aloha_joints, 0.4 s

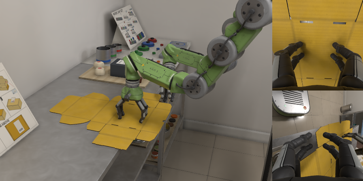R joints 24 25 -24 91 104 -155 -35, 432 -197 26, -14 67 -73, 11 74 66, 29, tips 19 -23 146, 18 22 146, -18 23 146, -18 -23 146. L joints -19 31 -13 81 43 -123 -118, 536 45 18, 0 0 -100, 100 1 0, 80, tips 18 48 147, 18 -48 147, -18 -48 147, -18 48 146. Torso joints 785. Base. Camera 114 1332 720, 28 -88 -39, -95 -31 3
[-0.325, 0.538, -0.227, 1.420, 0.747, -2.153, -2.062, 0.64, 0.018, 0.048, 0.147, 0.018, -0.048, 0.147, -0.018, -0.048, 0.147, -0.018, 0.048, 0.146, 0.413, 0.438, -0.411, 1.592, 1.823, -2.703, -0.605, 0.23, 0.019, -0.023, 0.146, 0.018, 0.022, 0.146, -0.018, 0.023, 0.146, -0.018, -0.023, 0.146, 0.785, 0.000, 0.000, 0.000]

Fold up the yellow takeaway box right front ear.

[-0.322, 0.548, -0.238, 1.376, 0.707, -2.083, -2.106, 0.63, 0.018, 0.048, 0.147, 0.018, -0.048, 0.147, -0.018, -0.048, 0.147, -0.018, 0.048, 0.147, 0.408, 0.435, -0.388, 1.510, 1.691, -2.567, -0.757, 0.23, 0.019, -0.023, 0.146, 0.018, 0.023, 0.146, -0.018, 0.023, 0.147, -0.018, -0.023, 0.147, 0.784, 0.000, 0.000, 0.000]
